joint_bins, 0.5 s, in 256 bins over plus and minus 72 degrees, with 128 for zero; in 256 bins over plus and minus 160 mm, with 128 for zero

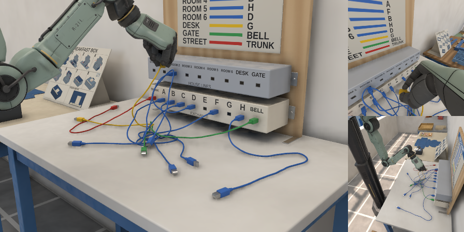R joints 27 5 128 -11 -90 63, 544 -242 228, 52 16 -84, 14 -98 -10, 2, tips 20 41 148, 22 70 151, 9 55 75, -14 52 68. Torso joints 757. Base. Camera -422 -690 366, 88 38 -27, 39 -92 -2

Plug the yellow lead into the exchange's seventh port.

136 131 98 102 157 164 0 129 127 128 128 128 128 128 128 128 128 128 128 128 128 128 128
